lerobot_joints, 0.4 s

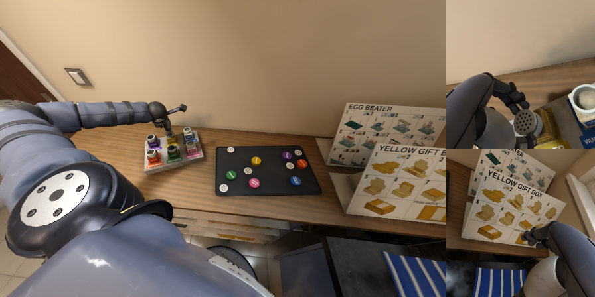R joints 58 105 -32 132 -86 73 -146, 378 -380 370, 0 0 -100, 100 0 0, 96, tips 15 -12 123, 21 106 124, 4 106 125, -13 107 122, -28 104 102. L joints 92 92 -115 107 42 -64 93, 423 579 105, 0 1 -100, -51 -86 -1, 35, tips 14 -19 125, 24 -69 126, 6 -69 125, -10 -44 56, -22 -42 51. Torso joints 837. Base. Head 34 50. Camera 114 43 633, 53 35 -77, 55 -83 0
{"right_j1.pos": 57.7, "right_j2.pos": 105.1, "right_j3.pos": -31.8, "right_j4.pos": 131.7, "right_j5.pos": -86.1, "right_j6.pos": 73.0, "right_j7.pos": -145.7, "right_grip.pos": 100, "right_thumb_x.pos": 14.9, "right_thumb_y.pos": -12.0, "right_thumb_z.pos": 123.1, "right_index_x.pos": 21.1, "right_index_y.pos": 105.6, "right_index_z.pos": 124.2, "right_middle_x.pos": 4.0, "right_middle_y.pos": 106.3, "right_middle_z.pos": 125.3, "right_ring_x.pos": -12.5, "right_ring_y.pos": 106.7, "right_ring_z.pos": 121.6, "right_little_x.pos": -28.2, "right_little_y.pos": 104.4, "right_little_z.pos": 102.2, "left_j1.pos": 91.8, "left_j2.pos": 92.3, "left_j3.pos": -115.1, "left_j4.pos": 106.8, "left_j5.pos": 41.9, "left_j6.pos": -63.6, "left_j7.pos": 92.7, "left_grip.pos": 36, "left_thumb_x.pos": 14.3, "left_thumb_y.pos": -19.4, "left_thumb_z.pos": 124.5, "left_index_x.pos": 24.3, "left_index_y.pos": -68.7, "left_index_z.pos": 126.0, "left_middle_x.pos": 5.8, "left_middle_y.pos": -69.1, "left_middle_z.pos": 125.1, "left_ring_x.pos": -9.8, "left_ring_y.pos": -43.5, "left_ring_z.pos": 55.6, "left_little_x.pos": -22.1, "left_little_y.pos": -41.9, "left_little_z.pos": 50.9, "t1.pos": 837.0, "forward.pos": 0.0, "left.pos": 0.0, "turn_left.pos": 0.0, "pan.pos": 33.5, "tilt.pos": 50.4}

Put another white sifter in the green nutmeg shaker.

{"right_j1.pos": 57.6, "right_j2.pos": 104.8, "right_j3.pos": -31.7, "right_j4.pos": 131.5, "right_j5.pos": -86.2, "right_j6.pos": 73.1, "right_j7.pos": -145.6, "right_grip.pos": 100, "right_thumb_x.pos": 14.9, "right_thumb_y.pos": -12.0, "right_thumb_z.pos": 123.1, "right_index_x.pos": 21.1, "right_index_y.pos": 105.6, "right_index_z.pos": 124.2, "right_middle_x.pos": 3.9, "right_middle_y.pos": 106.3, "right_middle_z.pos": 125.3, "right_ring_x.pos": -12.6, "right_ring_y.pos": 106.7, "right_ring_z.pos": 121.6, "right_little_x.pos": -28.2, "right_little_y.pos": 104.3, "right_little_z.pos": 102.2, "left_j1.pos": 92.6, "left_j2.pos": 91.6, "left_j3.pos": -110.6, "left_j4.pos": 115.7, "left_j5.pos": 42.8, "left_j6.pos": -70.6, "left_j7.pos": 91.3, "left_grip.pos": 49, "left_thumb_x.pos": 15.2, "left_thumb_y.pos": -15.7, "left_thumb_z.pos": 124.6, "left_index_x.pos": 24.3, "left_index_y.pos": -77.9, "left_index_z.pos": 125.5, "left_middle_x.pos": 5.8, "left_middle_y.pos": -76.8, "left_middle_z.pos": 125.1, "left_ring_x.pos": -9.7, "left_ring_y.pos": -41.3, "left_ring_z.pos": 61.0, "left_little_x.pos": -21.1, "left_little_y.pos": -39.4, "left_little_z.pos": 54.5, "t1.pos": 837.0, "forward.pos": 0.0, "left.pos": 0.0, "turn_left.pos": 0.0, "pan.pos": 33.5, "tilt.pos": 50.4}
